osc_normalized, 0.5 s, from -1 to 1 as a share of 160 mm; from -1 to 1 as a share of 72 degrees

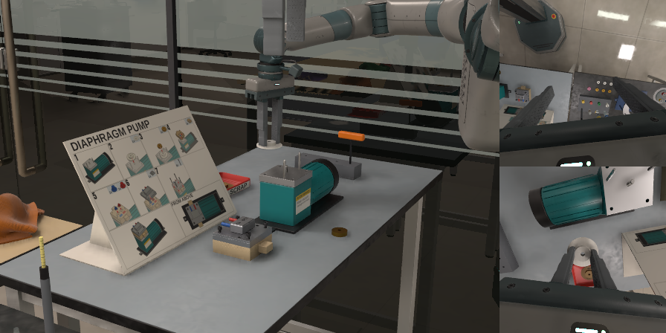R 586 -382 165, 1 0 -100, 60 80 0, 33. L 377 460 533, 0 0 -100, 0 100 0, 128. Base. Camera 198 1347 640, 24 -93 -30, -97 -25 0

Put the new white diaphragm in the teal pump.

[-0.284, 0.557, 0.189, 0.000, 0.004, 0.274, 0.64, -0.001, 0.002, -0.001, 0.000, 0.000, 0.000, -1.00, 0.000, 0.000, 0.000]
